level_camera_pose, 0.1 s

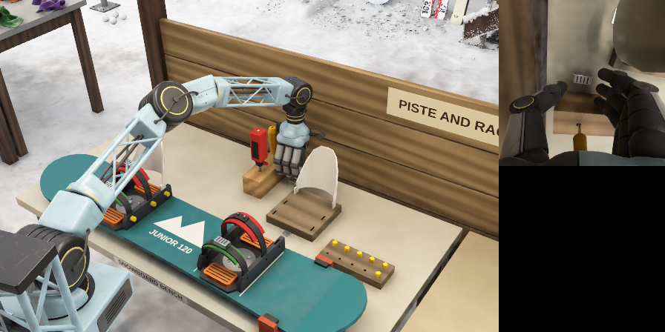R 80 1177 1642, -3 100 -5, -48 -5 -87, 52, tips 0 -39 176, 30 36 178, 0 37 178, -30 36 178. Base. Camera 1239, -4 58 81, 100 6 0
R520794661497600495452495413052t500500500i500500500m500500500r500500500 B500500500

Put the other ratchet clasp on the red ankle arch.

R520795661498600496452495413053i500501500
